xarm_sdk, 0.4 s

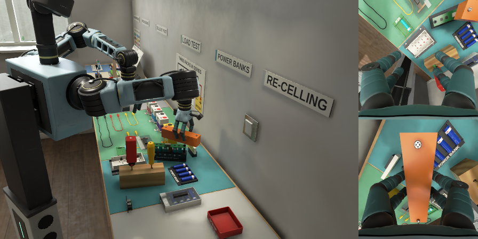R 506 -244 157, 0 0 -100, -98 -18 0, 36, tips 19 -26 131, 19 27 131, -19 27 131, -19 -26 131. L 353 -49 286, -1 2 -100, 28 -96 -2, 62, tips 19 39 131, 19 -39 131, -19 -39 131, -19 39 131. Base. Camera -382 -948 762, 70 58 -42, 65 -76 3
right.set_servo_cartesian([505.7, -244.4, 157.1, -179.9, 0.2, -79.4])
right.set_gripper_position(277)
right.move_thumb(18.7, -25.6, 130.8)
right.move_index(18.6, 26.9, 131.1)
right.move_middle(-18.6, 26.7, 131.1)
right.move_ring(-18.6, -25.9, 130.9)
left.set_servo_cartesian([352.7, -49.4, 285.9, -178.9, 0.1, 16.0])
left.set_gripper_position(468)
left.move_thumb(18.8, 38.6, 130.9)
left.move_index(18.6, -39.1, 130.8)
left.move_middle(-18.6, -38.8, 130.6)
left.move_ring(-18.6, 39.1, 130.7)
base.move(0.0, 0.0, 0.0)

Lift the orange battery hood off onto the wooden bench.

right.set_servo_cartesian([513.3, -352.5, 148.7, -179.9, -0.3, -117.3])
right.set_gripper_position(167)
right.move_thumb(18.7, -12.8, 127.3)
right.move_index(18.6, 7.2, 125.3)
right.move_middle(-18.6, 6.9, 125.3)
right.move_ring(-18.6, -6.5, 125.1)
left.set_servo_cartesian([352.7, -49.8, 285.8, -178.9, 0.1, 16.0])
left.set_gripper_position(474)
left.move_index(18.6, -39.3, 130.8)
left.move_middle(-18.6, -39.1, 130.6)
left.move_ring(-18.6, 39.0, 130.8)
base.move(0.0, 0.1, 0.0)
